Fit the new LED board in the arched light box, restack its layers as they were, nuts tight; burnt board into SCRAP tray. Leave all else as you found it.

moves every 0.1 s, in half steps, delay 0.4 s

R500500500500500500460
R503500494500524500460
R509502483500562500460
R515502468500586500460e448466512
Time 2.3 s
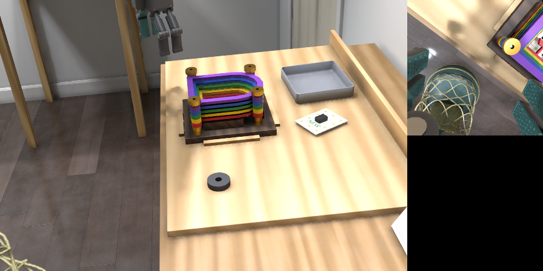C532 R473617532500600501542500409112e438513427

R523502451500594500476e447468504
R537502431498594500500e448470498
R545504418498592500500
R545504412498592500500
R545504412498592500500e453476505
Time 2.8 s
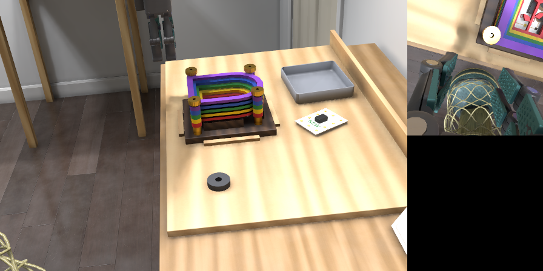C532 R475617528500600501496501400047e431508429

R545504418498594498500e458480514
R539506429498592498500
R528504448498592500500
R517500464498592500500e458482565
R511500481498568498500e470488552
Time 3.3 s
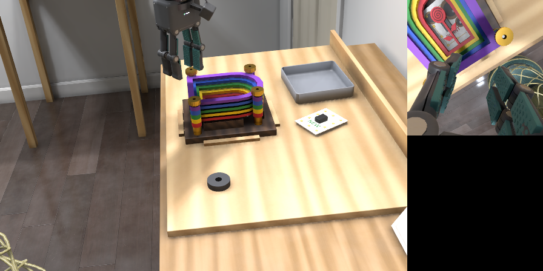C532 R487619505499600500421500439046e418501429

R505500493498530498500
hold
hold
R498500502500500500500
hold
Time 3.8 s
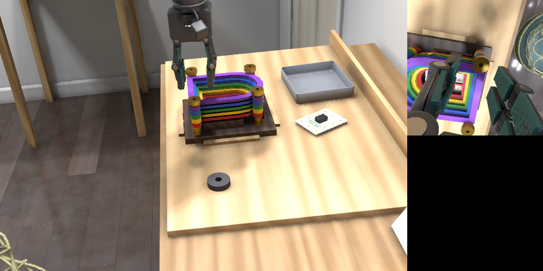C532 R493619494500600500400500508046e408497440

R498502500
R496510497
R493518495
R491528493
R489532492
R493528495
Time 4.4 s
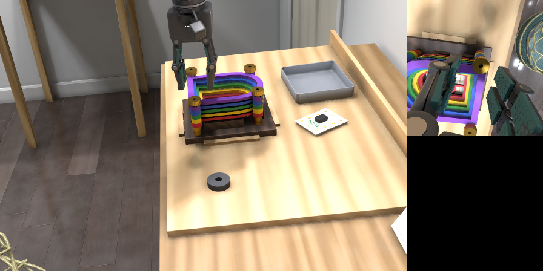C532 R493620494500600500400500509046e407497441

R496522497
R498520500
R500518500500500502467
R500510500e508504497
Re503502496
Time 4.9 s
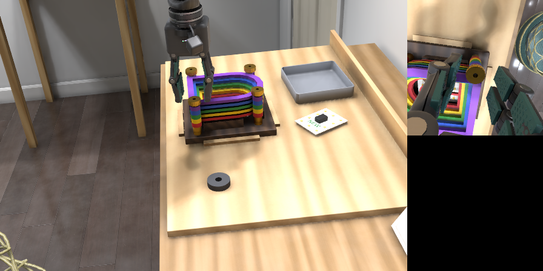C532 R491626492500600500400500509046e409497442

hold
hold
hold
R498500500500488500500
R498500502500444500500e526508449
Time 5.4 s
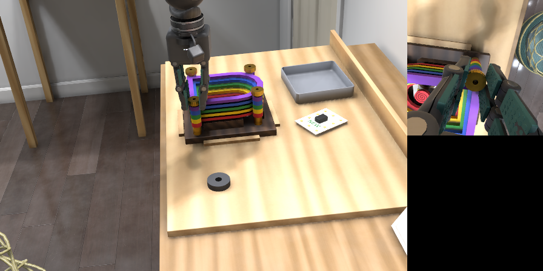C532 R491630492499600500400499509023e411498443

R498500502500402500500
R498500500502382500500e558528393
R500500500502378502500e563538386
R500498500502378502500e564548392
R500498502502380502500
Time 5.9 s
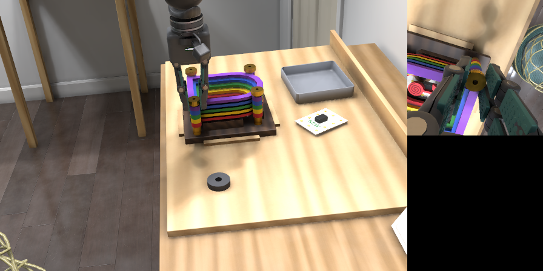C532 R491630492500600500401500483022e413499439

R500498502502380502500e564558406
R500498502502380502500
R502498500502380502500e560566422
R500498502500380502500e557568430
R500498502500380502500
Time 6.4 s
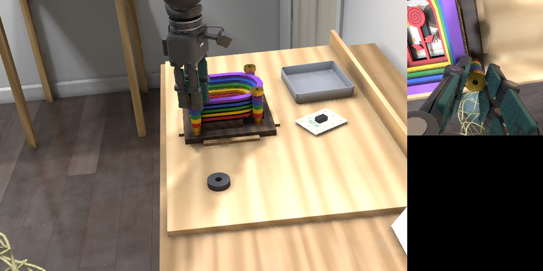C532 R491630492500600499473500404022e428509413

R500498502502380502500e548564448
R499498504502382502500e543562454
R500498502502386502500
R500498502502388502500e535556467
R499498504502390502500
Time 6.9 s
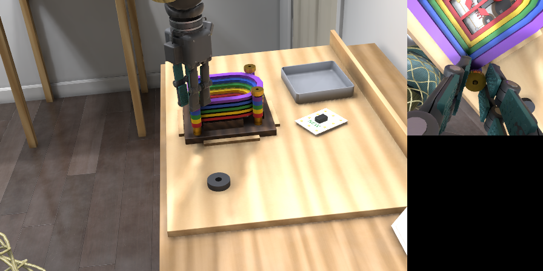C532 R491630492500600499575500434022e443525393

R500498502502392502500e530552474
R500498502500390502500
R500500502500390502500e525546481
R497498504502390502500
R497498504502390502500
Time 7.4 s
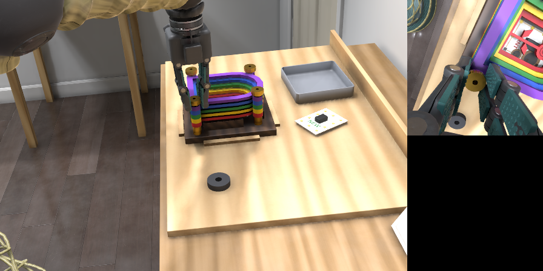C532 R491630492500600499595500532022e453540383

R500498502500392502500e520538489
R500498502500392502500
R500498502500394502500
R500498502500400500500e515530494
R497498504500434500500
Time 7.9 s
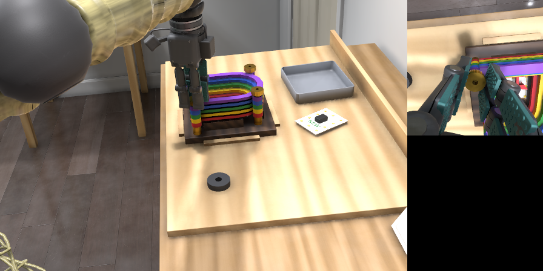C532 R491630492500600500522500598022e459551379

R498498502500474500500
R500498502
hold
R500498502500502500514
R500498502500506500500
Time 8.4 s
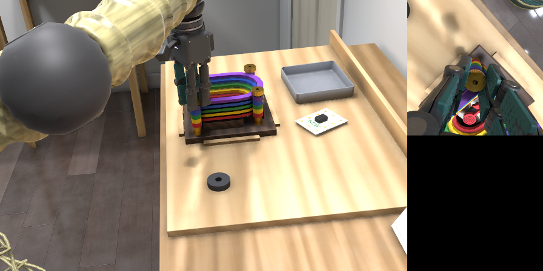C532 R491630492500600500446500584022e463560376

R500498502500516500500
R498498502500548500500
R498500502500584500500e489476506
R498498502500604500500
R500500500500606500500e484468510
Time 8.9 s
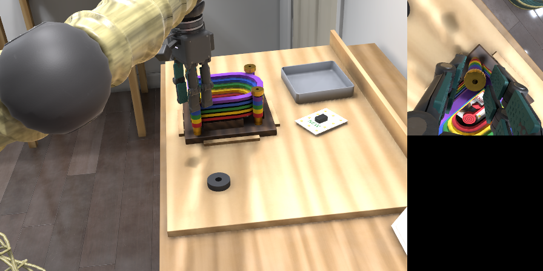C532 R491630492500600500448500586036e463560376

R500498500500606500500
R498500500498608500500e484466514
R498498502498608500500
R500498502500610498500
R500498502500612498500e475456519
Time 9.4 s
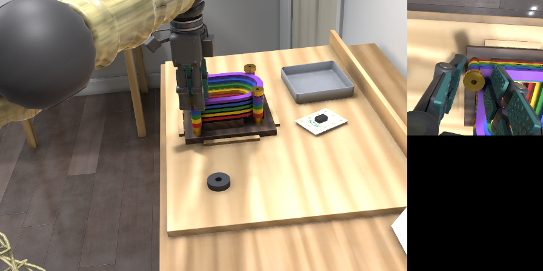C532 R491630492500600500527500596036e459553378

R498498500500612500500
R500500500500612500500e474454524
R500498500498612500500
R498498502498612500500e467448534
R498498502500614500500
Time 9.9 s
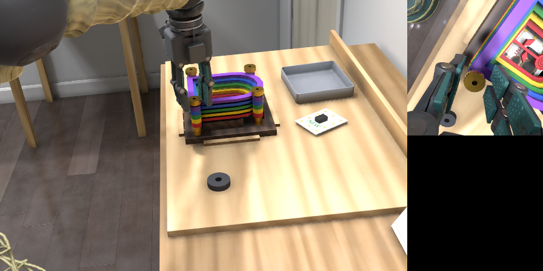C532 R491630492500600500596500527036e454542382

R500500500500616498500e459442545
R500498500498618498500
R498498502498618500500e453440560
R498498502500616500500
R500500500500618500500e447442569
